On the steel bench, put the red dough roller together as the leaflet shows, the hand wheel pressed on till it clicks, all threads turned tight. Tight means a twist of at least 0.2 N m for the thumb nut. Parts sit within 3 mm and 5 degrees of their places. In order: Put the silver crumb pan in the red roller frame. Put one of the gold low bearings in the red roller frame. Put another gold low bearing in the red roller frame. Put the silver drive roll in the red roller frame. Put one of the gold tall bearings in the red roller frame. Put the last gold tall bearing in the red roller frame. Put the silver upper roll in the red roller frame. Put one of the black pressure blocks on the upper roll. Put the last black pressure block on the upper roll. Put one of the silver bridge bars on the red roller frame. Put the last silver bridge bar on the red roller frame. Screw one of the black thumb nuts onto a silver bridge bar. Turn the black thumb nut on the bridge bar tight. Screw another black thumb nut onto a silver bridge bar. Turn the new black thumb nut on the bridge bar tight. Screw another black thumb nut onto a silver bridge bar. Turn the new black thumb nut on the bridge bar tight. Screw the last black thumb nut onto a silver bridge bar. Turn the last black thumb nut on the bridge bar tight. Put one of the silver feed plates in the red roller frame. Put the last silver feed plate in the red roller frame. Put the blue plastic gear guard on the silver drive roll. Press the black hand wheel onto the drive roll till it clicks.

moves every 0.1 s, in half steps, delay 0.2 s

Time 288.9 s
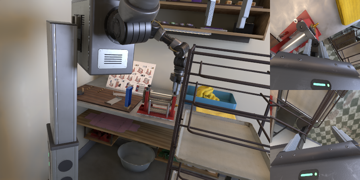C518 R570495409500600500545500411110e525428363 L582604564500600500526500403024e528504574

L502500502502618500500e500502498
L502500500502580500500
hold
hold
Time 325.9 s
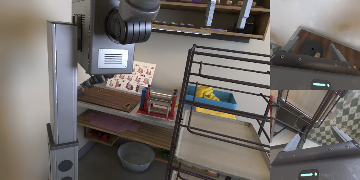C518 R570495409500600500545500411110e525428363 L400633632414550510512501599104e449539621

hold
hold
hold
L502514502502502500500
L502530502
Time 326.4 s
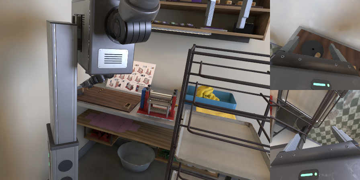C518 R570495409500600500545500411110e525428363 L400633632414550510512501599104e449539621

L502542502
L502544502e506546477
L502538500e502542480
L500528498
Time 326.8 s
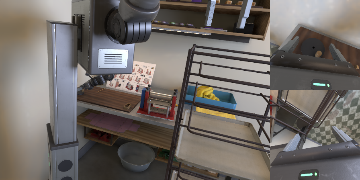C518 R570495409500600500545500411110e525428363 L401640632414550511513500599104e451546617

L500514500
hold
hold
L500500500500500500460
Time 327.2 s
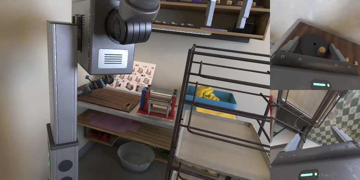C518 R570495409500600500545500411110e525428363 L401644632414550511513500599104e452550615

L500500500500500500460
L500502500500500500460
L500500500500500500460
L500500500500500500490
